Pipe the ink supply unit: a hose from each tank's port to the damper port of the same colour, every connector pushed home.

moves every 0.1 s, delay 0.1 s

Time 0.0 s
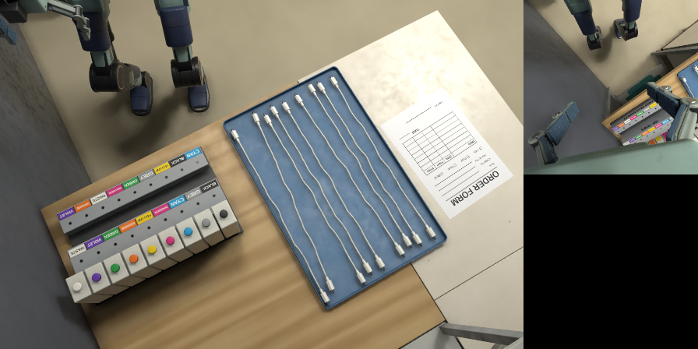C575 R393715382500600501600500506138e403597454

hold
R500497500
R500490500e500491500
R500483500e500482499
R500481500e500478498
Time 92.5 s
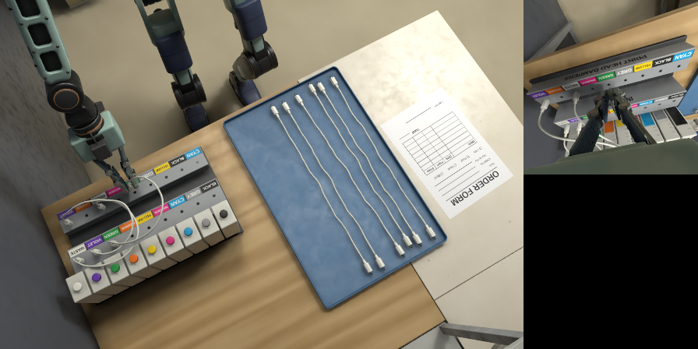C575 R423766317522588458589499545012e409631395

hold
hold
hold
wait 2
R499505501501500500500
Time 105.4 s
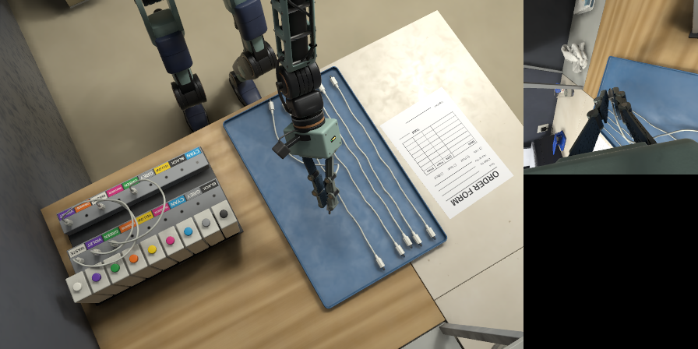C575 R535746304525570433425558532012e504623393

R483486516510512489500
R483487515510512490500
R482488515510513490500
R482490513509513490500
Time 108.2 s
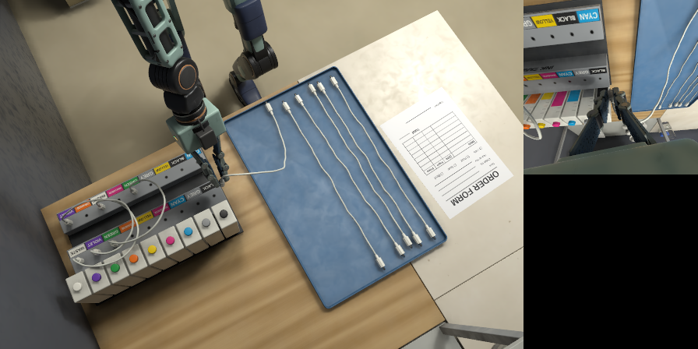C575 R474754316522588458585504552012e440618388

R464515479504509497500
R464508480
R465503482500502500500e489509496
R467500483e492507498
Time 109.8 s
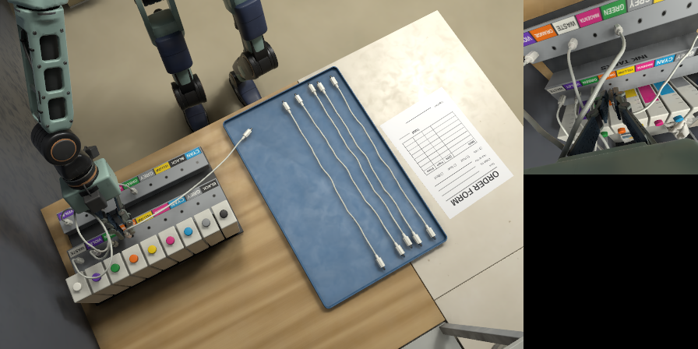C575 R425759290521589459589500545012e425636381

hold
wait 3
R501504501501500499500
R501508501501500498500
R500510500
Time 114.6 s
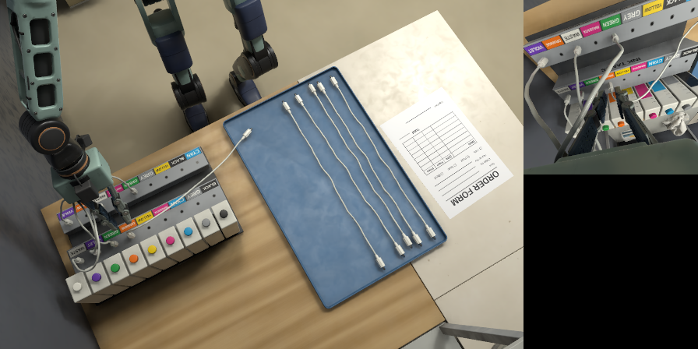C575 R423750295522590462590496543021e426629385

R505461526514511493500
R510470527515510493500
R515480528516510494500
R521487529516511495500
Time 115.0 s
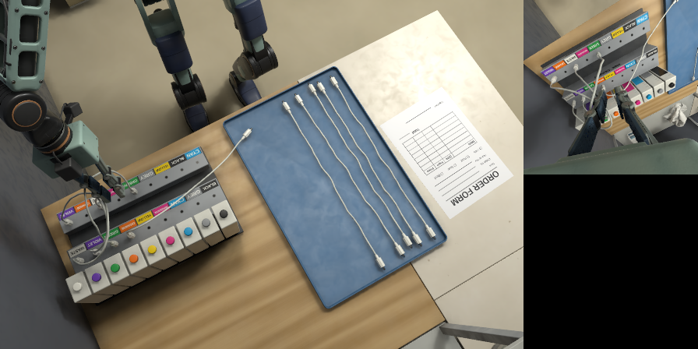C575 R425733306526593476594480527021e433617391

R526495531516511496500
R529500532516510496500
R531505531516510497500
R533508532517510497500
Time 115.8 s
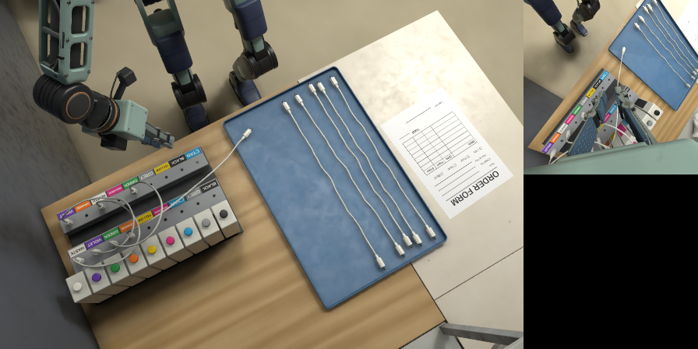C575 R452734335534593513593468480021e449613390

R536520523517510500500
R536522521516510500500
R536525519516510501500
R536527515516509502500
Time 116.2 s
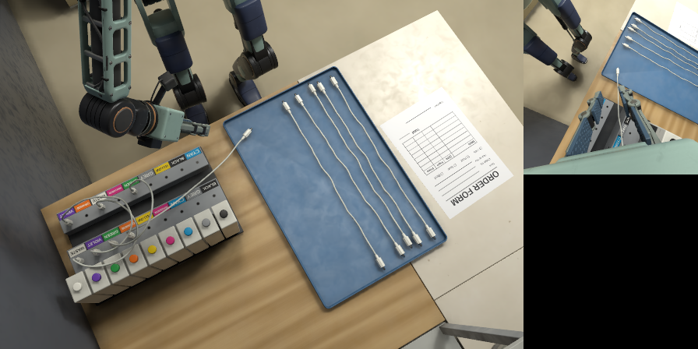C575 R468743344538588530588476459037e456620383

R537529513516509502500
R536531512516510502500
R534533511515509502500
R530535510513508502500
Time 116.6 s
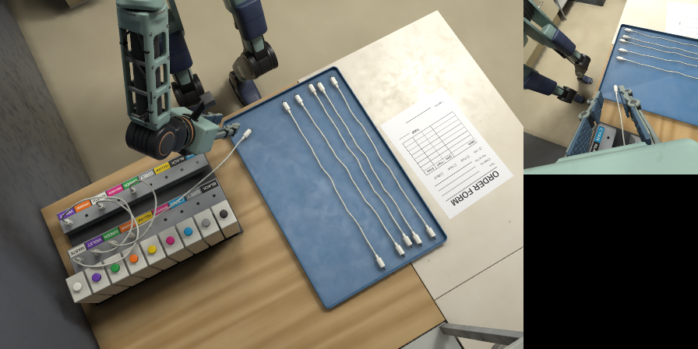C575 R482754349540581543582489444037e462630375

R520535506508506502500
R509534501504503501500
R503528499
R500519499
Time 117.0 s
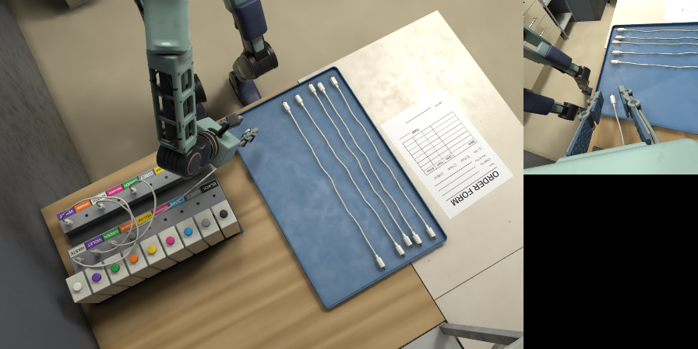C575 R491771352542575552578501437037e466648367

R499508500
R499502500
hold
hold
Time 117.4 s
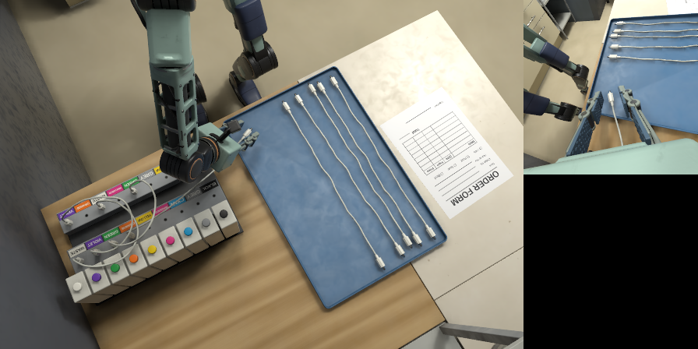C575 R491775352542575551577500437037e466650366

hold
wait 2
R498505501499500500484
R497510502499500501500
R498511502
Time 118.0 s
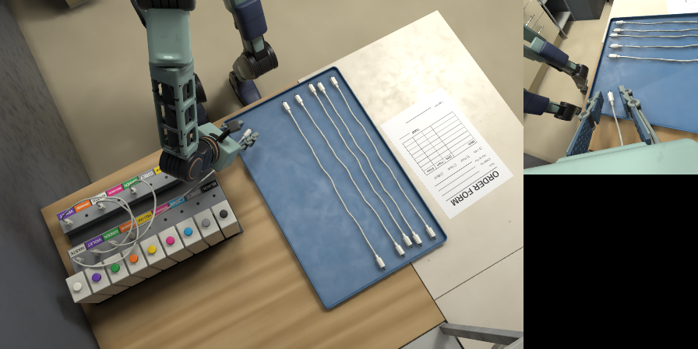C575 R490775352542575551577500437036e465650366

R499510501
R499510500499500500500
R499509499
R500508499
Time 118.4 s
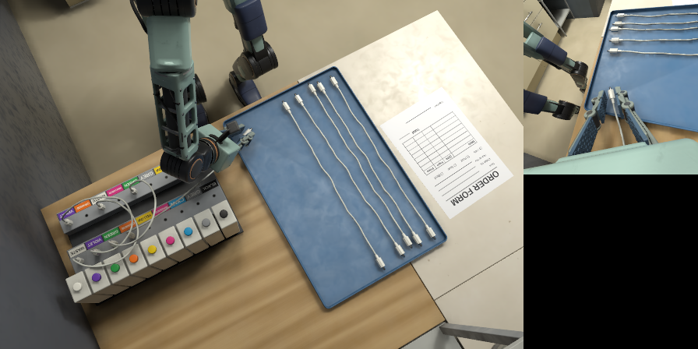C575 R490780352541576550577500437021e465653365

R500506500
R500504500
hold
hold
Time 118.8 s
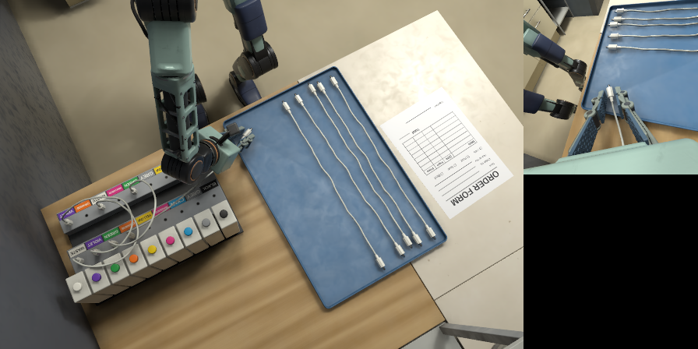C575 R490783352541576550577500437021e465655364

R500500500500500500479
hold
hold
hold
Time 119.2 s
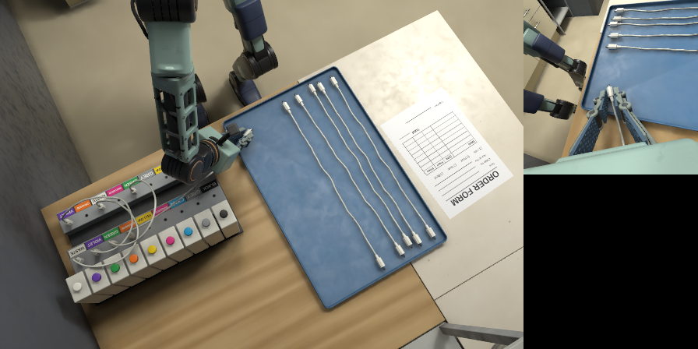C575 R490783352541576550577500437013e465655364

hold
hold
hold
hold
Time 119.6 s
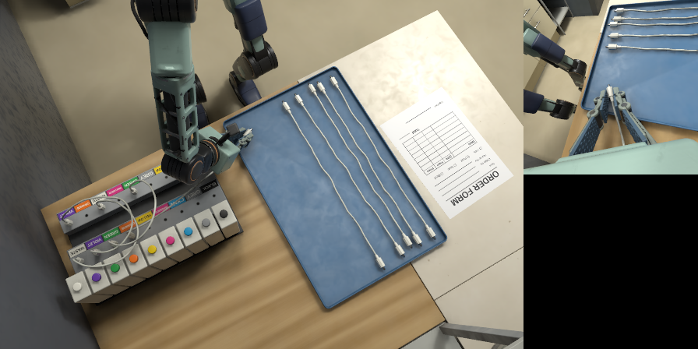C575 R490783352541576550577500437012e465655364

R499490500
R498480500499499500500
R489472499495497500500
R480469497490495499500
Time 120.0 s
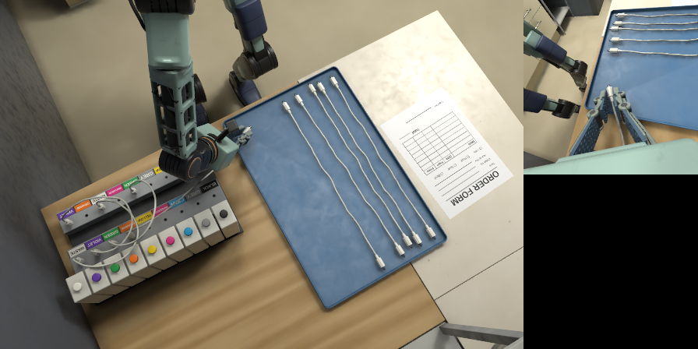C575 R488775352540578548579498438012e464647367

R472471496486494498500
R469475495485493498500
R468477495484492498500
R468477495484492498500
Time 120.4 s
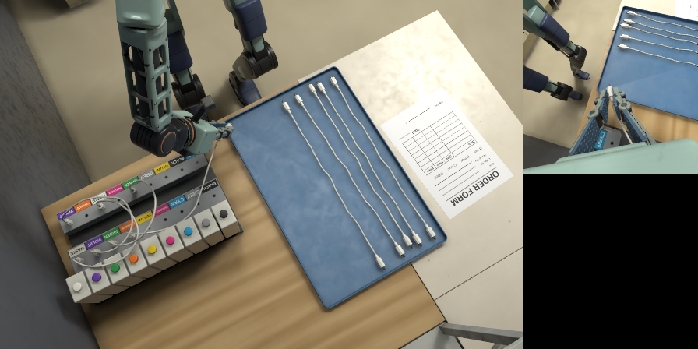C575 R476765350539585535583484447012e459634373

R468476495483492499500
R468477495484492499500
R468476494484492498500
R468477494484492498500
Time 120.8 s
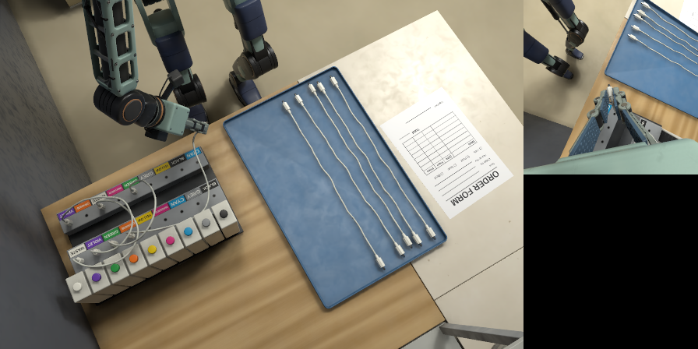C575 R461753348538591515589469466012e447617386

R467478494483492499500
R467480494483493499500
R466484493484493499500
R466487492484492499500
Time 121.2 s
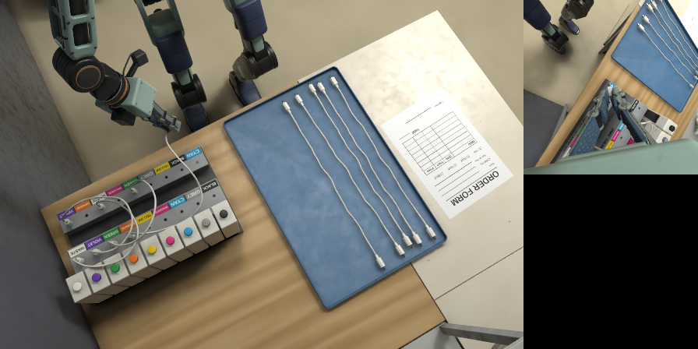C575 R446745345539592495591461485012e437609398

R465490490483492500500
R464494490483492501500
R462498488483492502500
R461503487483492503500
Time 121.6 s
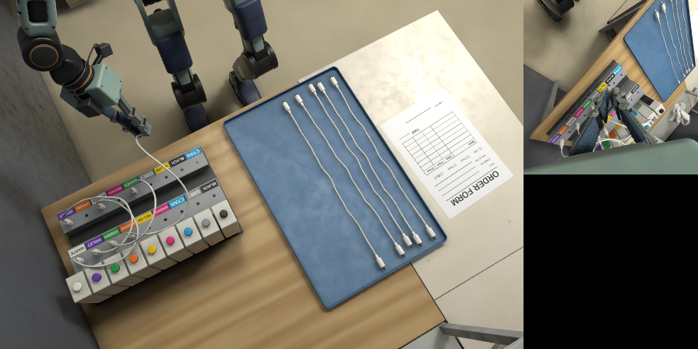C575 R430742341539589477592461507012e425609405

R460508485483493504500e467513509
R459513484483493505500
R460519483483493506500
R458523481483493506500
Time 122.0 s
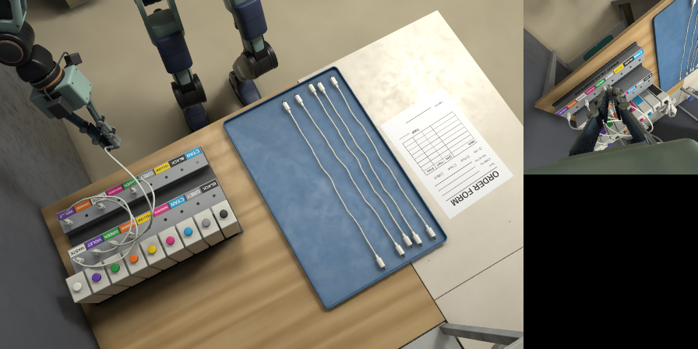C575 R415746335537584461592470524012e414614408

R458525480484494507500
R458526480483494507500
R459526479483494507500
R463525477484495507500
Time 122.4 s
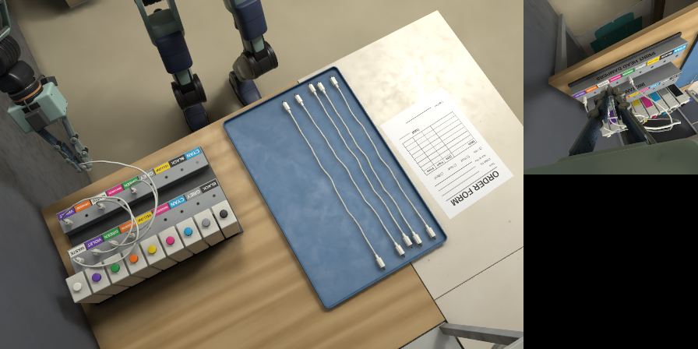C575 R396757326535576445591486539012e394631413

R481520471489496505500
R499513466494498503500
R512508464497499502500
R516505467
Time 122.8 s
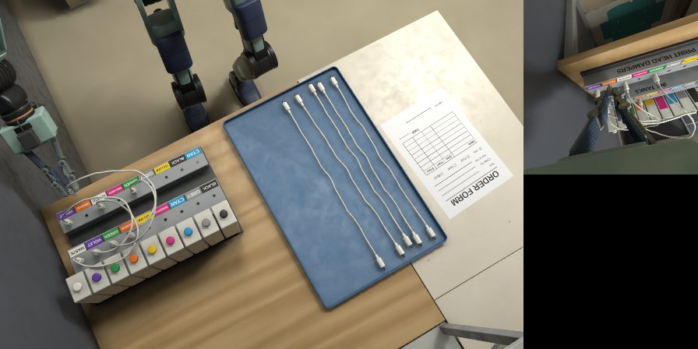C575 R390765313534570437589498545012e385648413

R513502475
R509501484
R505500492
hold
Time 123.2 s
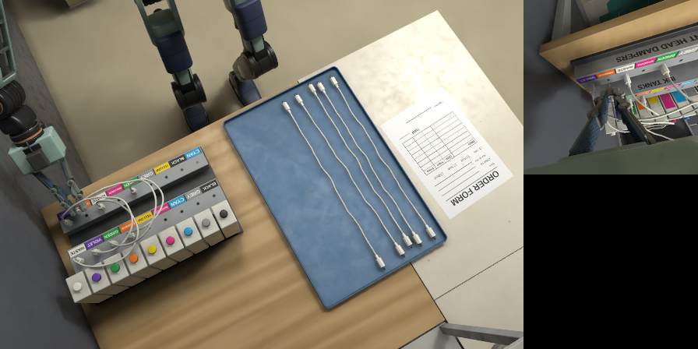C575 R395766304533570436589499545012e388652405

hold
hold
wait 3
R500505500
R500510500
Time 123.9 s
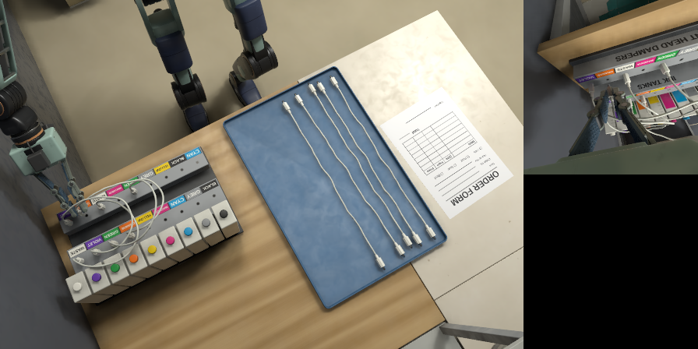C575 R395766304533570436589499545012e388653405

R500510500
R500508500
R500508501
R501512502
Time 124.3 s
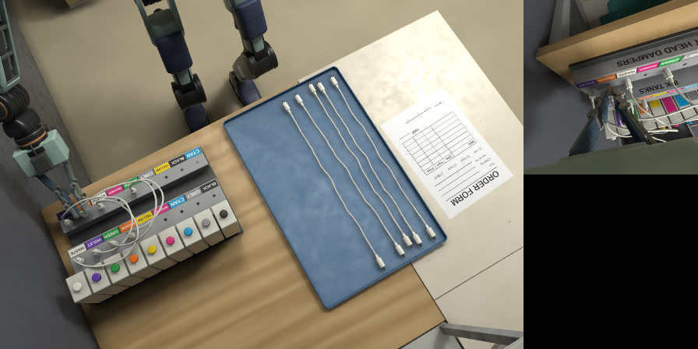C575 R395769304533569436589499545012e387656405

R501516503e500509496
R501520504
R501524504
R501527504
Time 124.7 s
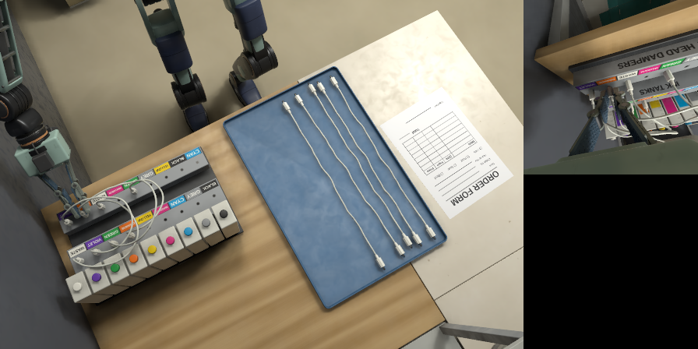C575 R395771304533567434589500545012e386658406

R502525504
R501522504
R501516503
R501509502
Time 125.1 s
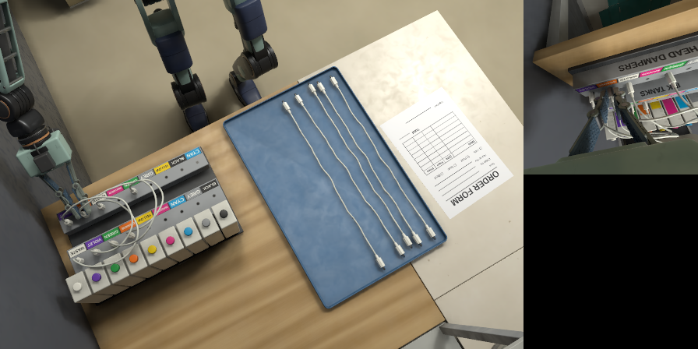C575 R395772304534566433589500545012e385660406

R501503501
R500498500
R500497500
hold
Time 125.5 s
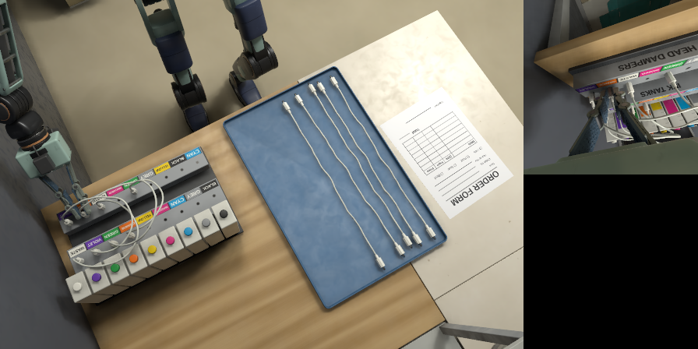C575 R395772303533569436589499545012e387657404

hold
R500497500500500500510
R500497500500500500509
R500499501
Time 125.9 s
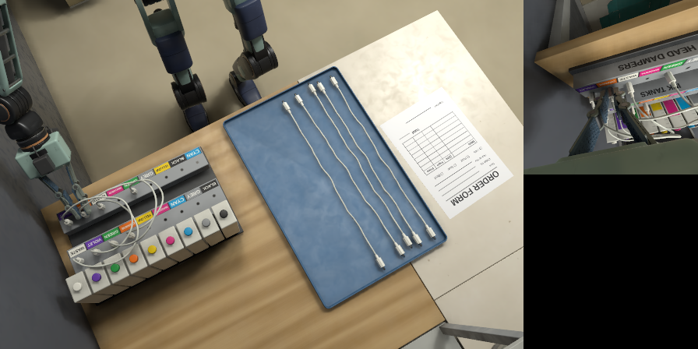C575 R395771303533570436589499545015e388657404

hold
hold
hold
R497493505
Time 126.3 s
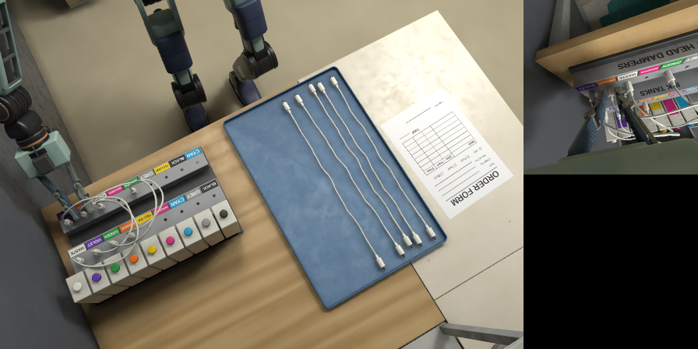C575 R395771303533570436589499545022e388656404

R494483512
R492470521499499501500
R493461527498496503500
R500459530496492506500
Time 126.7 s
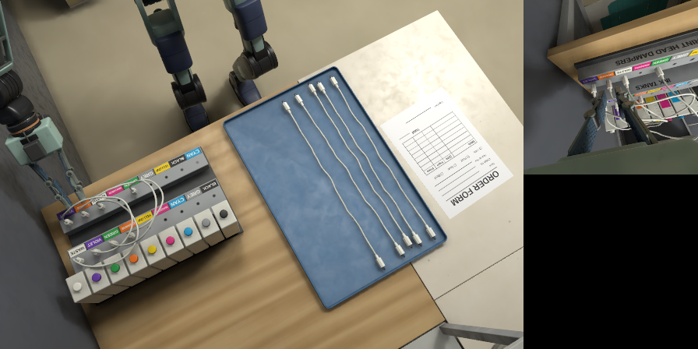C575 R392759312533569436588502547021e387645412

R508461531494489509500
R517468529495486510500
R524475525498485511500
R531482521501484510500
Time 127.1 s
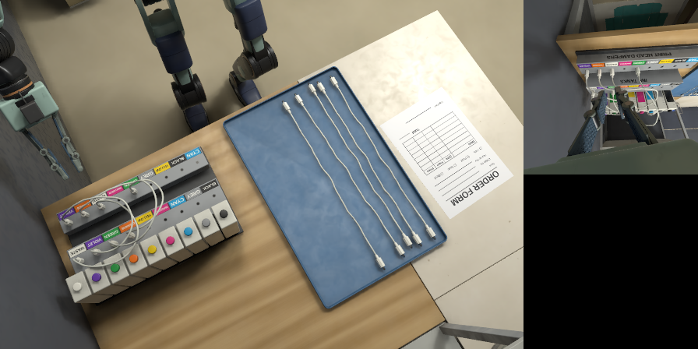C575 R399745324534570438577518562022e389630425

R534487519503484510500
R535490517505485510500
R536492516506485510500e535470486
R536494515506485510500e537472485
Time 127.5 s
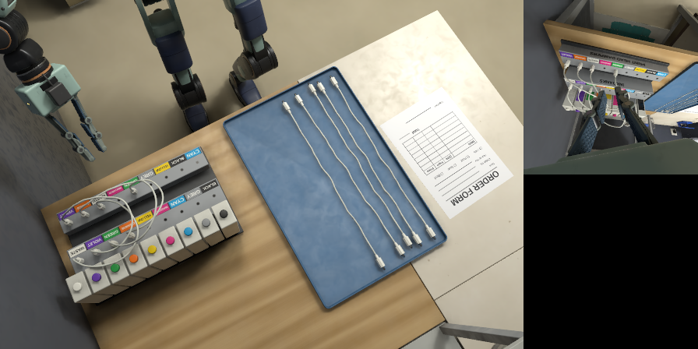C575 R414740332535579450558524578022e401617422

R538494515506485511500
R538495515506486511500
R537495514506486510500
R537495513507486510500
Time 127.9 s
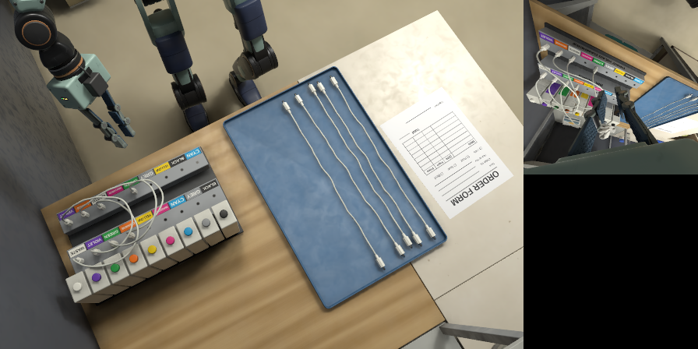C575 R430737339530588465535524591022e418606417

R538496514507486510500
R539496515507485510500
R538496514507485510500
R538496513506486510500
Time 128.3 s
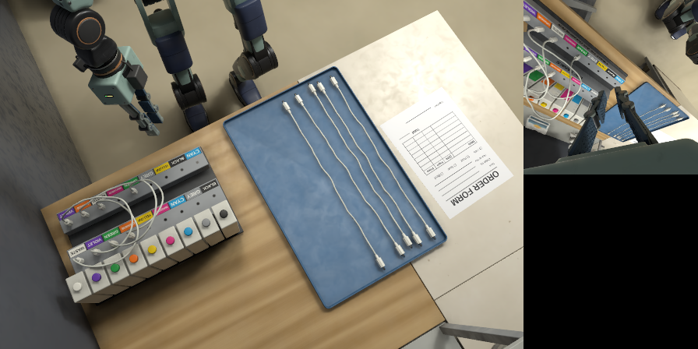C575 R447736345522595480511518598021e437600413

R540496512505485510500
R543496511504484510500
R544496509503484509500
R544497506501484508500
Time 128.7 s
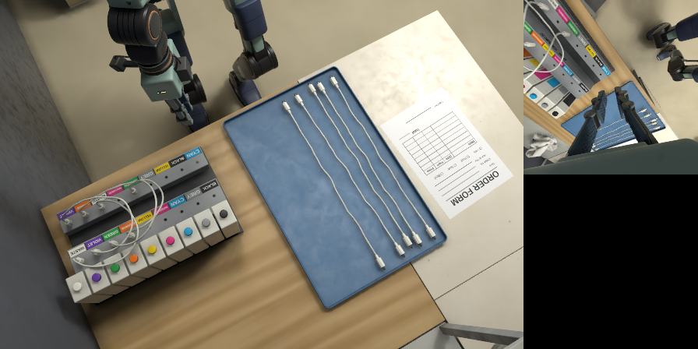C575 R462734349512599489489513599022e449597413

R546498503500483507500
R548499501498483506500
R548499499496483504500
R547500497495483503500
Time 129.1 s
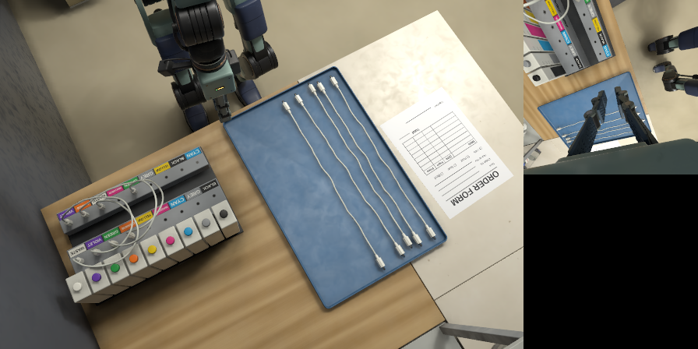C575 R482733350504599489463512592021e461597412

R547501494494482502500
R545501491493483500500
R544501488492483499500
R542502487491484499500
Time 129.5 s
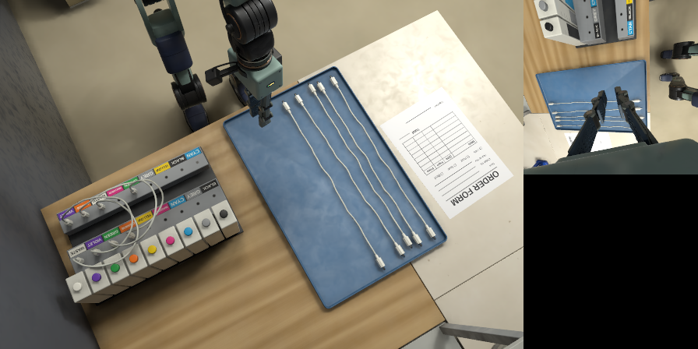C575 R505734346506598480437520575022e471599410

R541504485490484500500
R539505483490485500500
R537506481490485501500
R534507479489485501500
